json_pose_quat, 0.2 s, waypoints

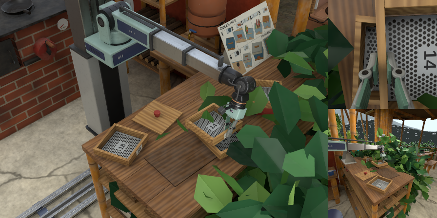R 857 -63 912, -2 -38 -93, -100 9 -1, 11. Base. Camera 1552 -1044 2082, -56 50 -66, 69 72 -4
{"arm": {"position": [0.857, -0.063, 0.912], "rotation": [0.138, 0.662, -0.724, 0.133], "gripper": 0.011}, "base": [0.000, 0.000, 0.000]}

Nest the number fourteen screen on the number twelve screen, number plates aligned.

{"arm": {"position": [0.855, -0.058, 0.940], "rotation": [0.152, 0.611, -0.768, 0.116], "gripper": 0.000}}
